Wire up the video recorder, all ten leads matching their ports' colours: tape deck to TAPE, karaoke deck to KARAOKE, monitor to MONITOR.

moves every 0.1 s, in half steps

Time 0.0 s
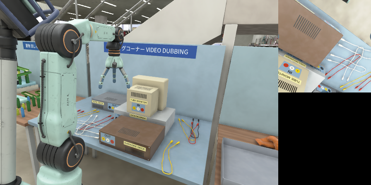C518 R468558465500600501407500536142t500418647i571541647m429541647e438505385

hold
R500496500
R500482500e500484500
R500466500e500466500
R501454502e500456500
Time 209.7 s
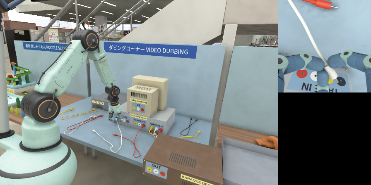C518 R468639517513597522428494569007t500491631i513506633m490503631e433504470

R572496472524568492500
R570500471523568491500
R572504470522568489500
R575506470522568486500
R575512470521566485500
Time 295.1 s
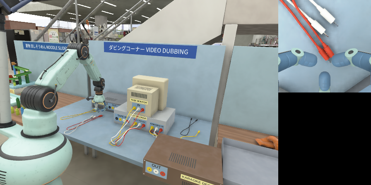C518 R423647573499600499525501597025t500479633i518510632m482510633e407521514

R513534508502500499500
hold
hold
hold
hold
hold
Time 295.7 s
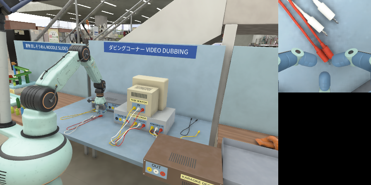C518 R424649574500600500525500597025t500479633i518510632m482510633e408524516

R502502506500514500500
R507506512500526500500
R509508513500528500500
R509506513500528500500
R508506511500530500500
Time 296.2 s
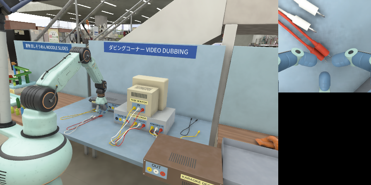C518 R425651577500600500546500589025t500479633i518510632m482510633e409527518

R508508511500530500500
R508508511500528500500
R508508511502526499500
R505514506502518499500
R502518503500506500500
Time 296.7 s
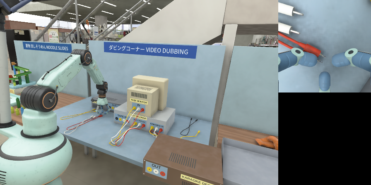C518 R427654579500600500564500577025t500479633i518510632m482510633e410531519

R501516502
R502512499
R505508494
R513508488
R526506478
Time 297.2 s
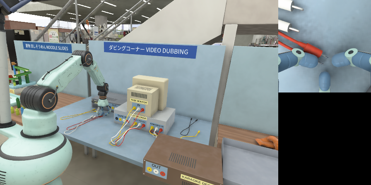C518 R429656578500600500564500577024t500481631i518510632m482510633e411532520

R536506468
R538506467t500498503
R530502473
R516486488t500499500
R502476496499502498500t500500499
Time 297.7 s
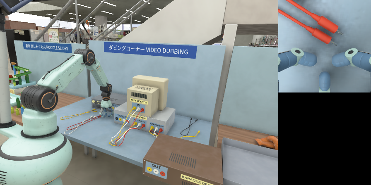C518 R437655572500600500564500577025t500479633i518510632m482510633e415529517

R493476488499510498500
R490480475500516500500
R488480469500520500500
R489482471500520500500
R494490482500514500500
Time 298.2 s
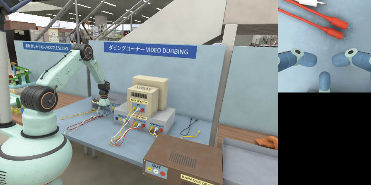C518 R434649565500600500575499566025t500479632i518510632m482510633e413522513

R498498494
hold
hold
R492504516500494500500
R485508533500490500500
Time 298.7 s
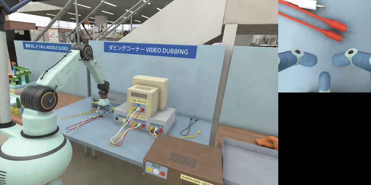C518 R433650567500600500574500567025t500479632i518510632m482510633e413522513

R483510542500488500500
R483510542500488500500
R482512540500488500500
R484512536500490500500
R491516521500494500500
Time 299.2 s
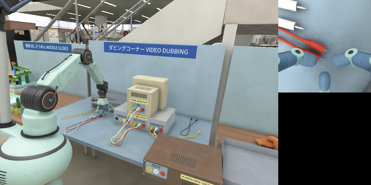C518 R428653577500600500567500574025t500479632i518510632m482510633e410529518

R496522508
R500520500
R502514499
R505510496
R506508495
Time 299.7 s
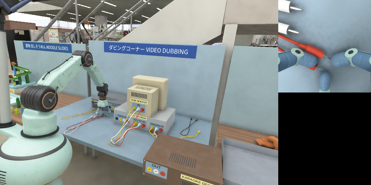C518 R429657577500600500567500575025t500479632i518510632m482510633e411532520

R510504490
R512502486
R514500482
R516500478
R517500475
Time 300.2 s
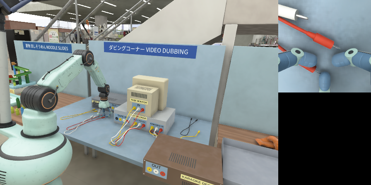C518 R432658573500600500567500574025t500479632i518510632m482510633e413531519

R516500474
R514498475
R512496479
R506486488
R499476496
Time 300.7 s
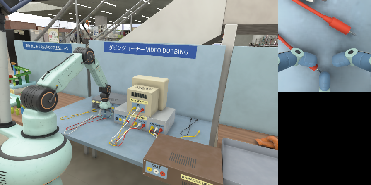C518 R435655568500600500567500574025t500479632i518510632m482510633e415528516

R493472490500504500500
R490476480498508501500
R491478474498508501500
R492482476500508500500
R495488486
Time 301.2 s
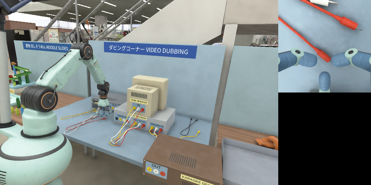C518 R433650562500600500571500570025t500479632i518510632m482510633e413521512

hold
R500500500
hold
R499502498
R498516494500494500500
R499530491500488500500
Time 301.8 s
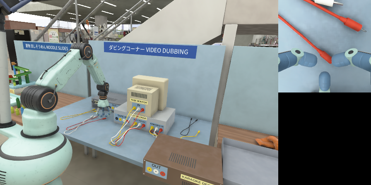C518 R433652561500600500569500572025t500479632i518510632m482510633e413521512

R500534493500490500500
R500532497
R500526500
R500520500
hold
